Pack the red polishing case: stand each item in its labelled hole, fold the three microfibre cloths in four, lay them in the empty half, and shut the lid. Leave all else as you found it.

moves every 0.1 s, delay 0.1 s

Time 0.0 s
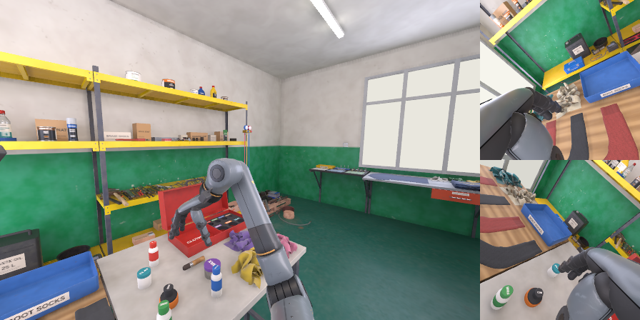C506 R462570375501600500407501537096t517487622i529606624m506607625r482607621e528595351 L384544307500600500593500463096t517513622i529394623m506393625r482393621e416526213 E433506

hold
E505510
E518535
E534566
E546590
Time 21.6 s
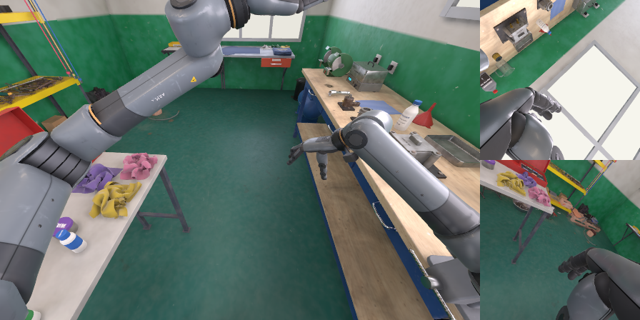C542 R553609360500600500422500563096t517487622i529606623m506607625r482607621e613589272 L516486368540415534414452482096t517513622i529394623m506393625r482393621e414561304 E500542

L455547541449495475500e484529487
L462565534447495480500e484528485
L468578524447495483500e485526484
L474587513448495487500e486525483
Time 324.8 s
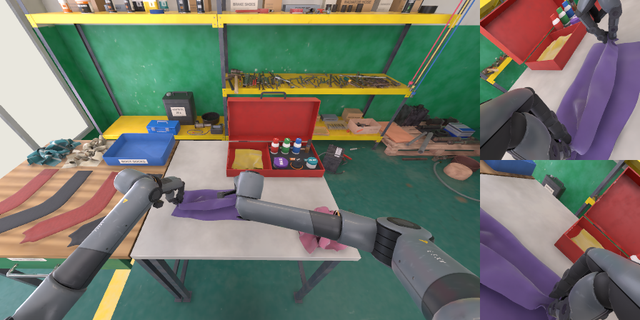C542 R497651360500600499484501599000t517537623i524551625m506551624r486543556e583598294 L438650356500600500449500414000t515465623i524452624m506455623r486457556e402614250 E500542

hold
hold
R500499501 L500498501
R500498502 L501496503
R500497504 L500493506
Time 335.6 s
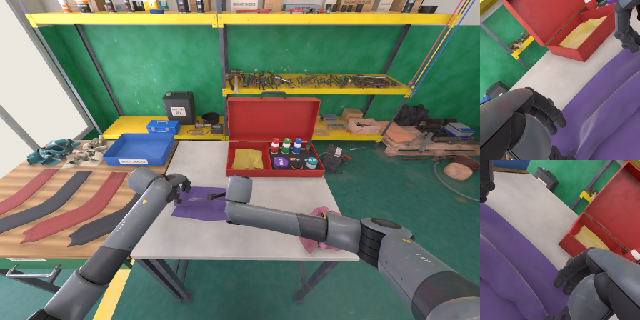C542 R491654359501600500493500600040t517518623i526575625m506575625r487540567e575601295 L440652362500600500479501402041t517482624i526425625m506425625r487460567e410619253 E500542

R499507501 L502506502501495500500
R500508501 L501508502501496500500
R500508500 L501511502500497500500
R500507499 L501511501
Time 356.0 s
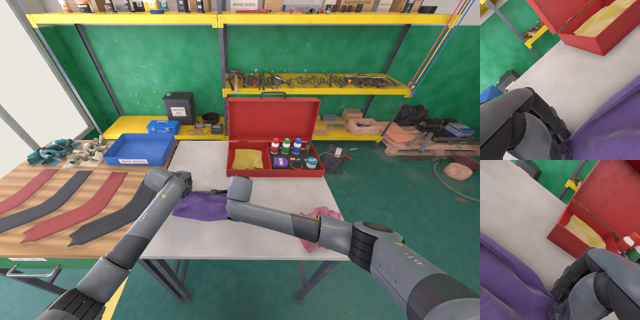C542 R495659366500600502507498600003t516534624i524555626m506553626r487540566e572603295 L441659374500600502492502400003t516467624i524447626m506448626r487460567e417619262 E500542

Rt500502500i499494499m500496499 Lt501492499
Rt502517495i499490496m500492496r500500499 Lt501489497i500506498m500506497
Rt504530488i499484493m500486492r500500497 Lt503476491i499512495m500512493r500500497
Rt506540480i498479490m500481487 Lt505464483i498519491m500518488
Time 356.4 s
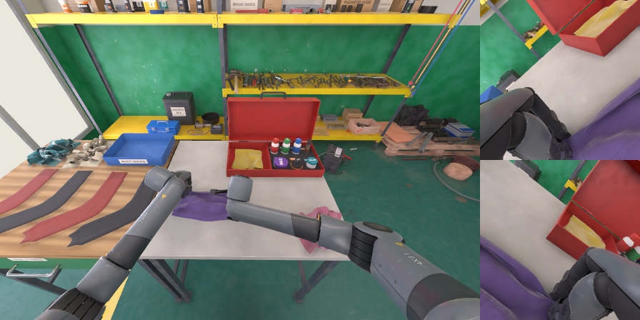C542 R495659367500600502507498600001t516533624i524550625m506551626r487540565e572603295 L441659374500600503492503400000t516465624i524449625m506449626r487460566e417619262 E500542

R502504500m500481488r500500497 Lt506462481i498521490m500520488r500500497
Rt506540481r500500497 Lm500519488r500500497
Rr500500497 Lr500500497
Rr500500497 Lr500500497
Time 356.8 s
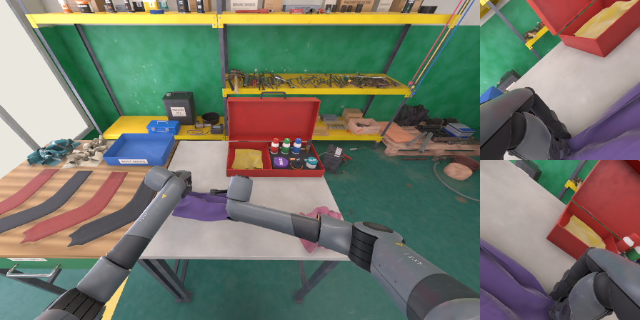C542 R495659366499600502507498600000t516534624i524552625m506551625r487540561e572603295 L441658375501600503492503400000t516463623i524449625m506451625r487460562e417619262 E500542

Rr500500497 Lr500500497
hold
Rr500501498 Lr500499497
hold
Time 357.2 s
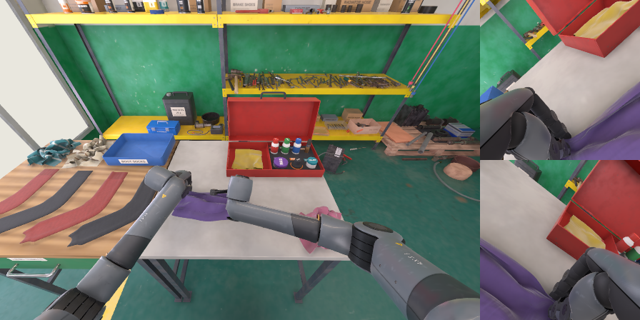C542 R495659366499600502507498600000t516534624i524552625m506551625r487541558e572603295 L441658375501600503492503400000t516463623i524449625m506451625r487459559e417619262 E500542

Rr500501499
Rr500501499 Lr500499499
Rr500501499
Rr500501499 Lr500499499
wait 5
R502503501 L499502499
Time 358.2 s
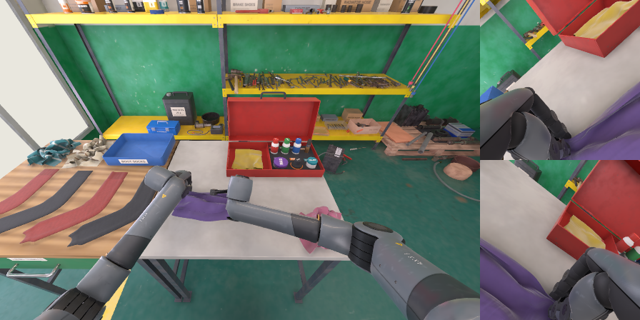C542 R495659366499600502507498600000t516534624i524552625m506551625r486543556e572603295 L441658374501600503492503400000t516463623i524449625m506451625r486458556e417619262 E500542

R502501500 L499500499
R502497500500499499500 L499496498500501500500
R502492500500498499500 L499491497499502500500
R501488499500498500500 L499487496499502500500
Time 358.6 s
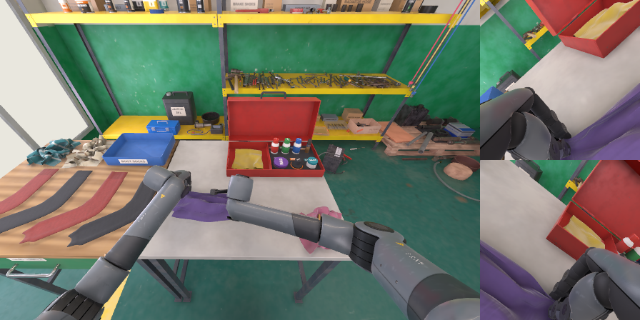C542 R496657366500600502506498600000t516535624i524552625m506551626r486543556e573602294 L441656373501600502490502400000t516463623i524449625m506451625r486458556e417619261 E500542

R500486498499498500500 L499485496500503501500
R500486498499498499500e505492504 L500485496499503501500
R501486498500497500500 L500485496499503500500
R500486498500497500500 L499485495499503500500
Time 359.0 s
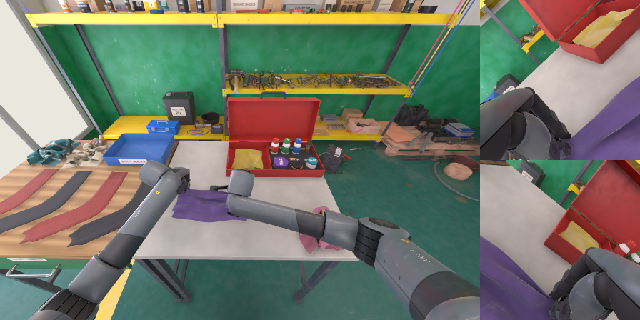C542 R496651365500600501502499600000t516535624i524552625m506551626r486543556e576600296 L441650371500600501486501401000t516463623i524449625m506451625r486458556e414618261 E500542

R500486497499497500500 L499485494499503500500
R500486497499497500500 L499486493499503500500
R500486496500497500500 L500487492500503500500
R500487495500496499500 L500487491500503500500
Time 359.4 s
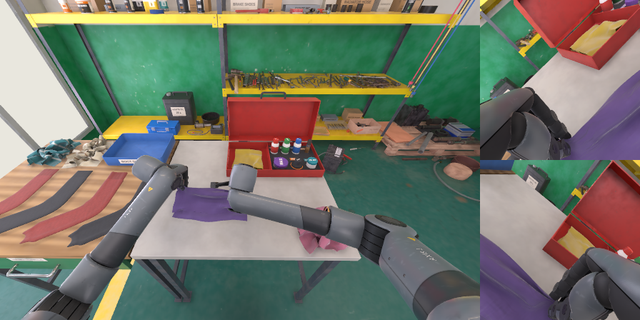C542 R496645364500600500497500600000t516535624i524552625m506551626r486543556e578598296 L441644368500600501482501402000t516463623i524449625m506451625r486458556e412617260 E500542

R501488494500496499500 L499487490499503500500
R500488493500496500500 L499488490499503500500
R500488492499496500500 L500489489
R501488492499496500500 L500489489500503500500
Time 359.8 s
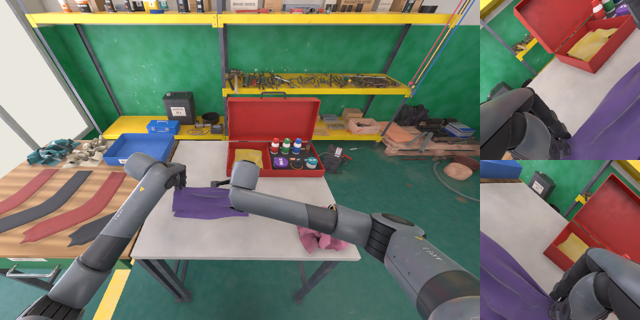C542 R496638360501600500490500600000t516535624i524552625m506551626r486543556e580597296 L441638363500600500477500403000t516463623i524449625m506451625r486458556e410616258 E500542

R500489491500496500500 L499489488500503500500
R500490491500496500500 L499490488500503500500
R501489491500495500500e508494501 L500490488499503500500
R501489491500495500500 L500490488499503500500
